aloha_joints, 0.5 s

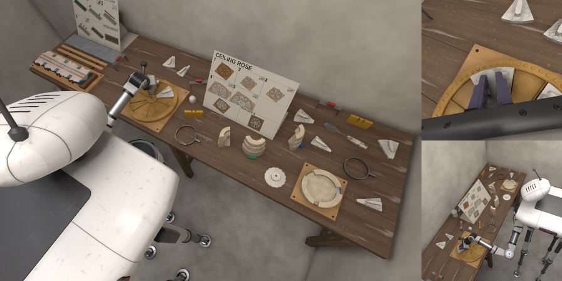R joints -100 70 84 107 135 70 -43, 693 435 68, 54 40 -74, 59 -81 0, 15. Torso joints 652. Base. Camera 171 -348 965, 36 29 -89, 50 -86 -7
[-1.744, 1.224, 1.463, 1.871, 2.362, 1.214, -0.746, 0.13, 0.652, 0.000, 0.000, 0.000]

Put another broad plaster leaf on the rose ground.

[-1.743, 1.208, 1.476, 1.861, 2.376, 1.206, -0.751, 0.00, 0.652, 0.000, 0.000, 0.000]
